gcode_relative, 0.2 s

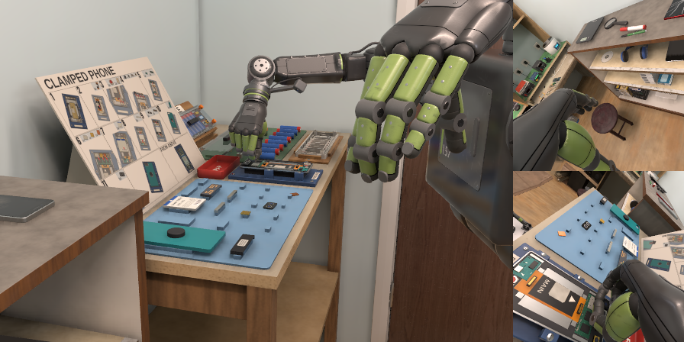R 393 -438 36, -1 1 -100, 32 95 0, 0, tips 18 40 106, 19 50 107, 7 45 63, -10 42 56, -22 42 51. L 296 368 277, 0 1 -100, -83 -55 -1, 96, tips 15 12 123, 21 -106 124, 4 -106 125, -13 -107 122, -28 -104 102. Base. Camera 439 792 388, -4 -96 -29, -100 4 1

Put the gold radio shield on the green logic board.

T1 G91 G1 X1.2 Y13.0 Z15.2 A0.0 B0.0 C0.0 S1.4
T1 M100 (thumb) -1.0 -14.0 3.0
T1 M100 (index) -2.0 17.0 3.0
T1 M100 (middle) 0.0 -1.0 9.0
T1 M100 (ring) 0.2 -1.7 6.7
T1 M100 (little) 0.3 -1.8 6.8
